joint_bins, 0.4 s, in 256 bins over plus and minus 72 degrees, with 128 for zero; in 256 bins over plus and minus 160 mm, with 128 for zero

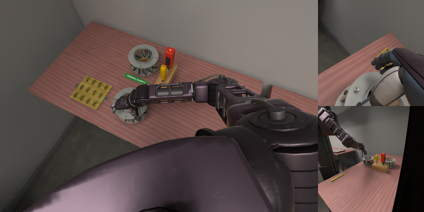R joints 37 28 -80 96 40 -39 12, 387 53 137, -5 10 -99, 50 86 6, 81, tips 13 -10 103, 17 88 104, 3 87 106, -11 84 103, -24 80 90. Torso joints 910. Base. Head -20 67. Camera 106 -22 787, 37 -13 -92, -34 -94 0

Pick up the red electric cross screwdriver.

129 129 128 129 130 128 127 228 128 136 128 128 121 129 128 117 128 128 118 128 128 122 132 128 128 128 128 128 128
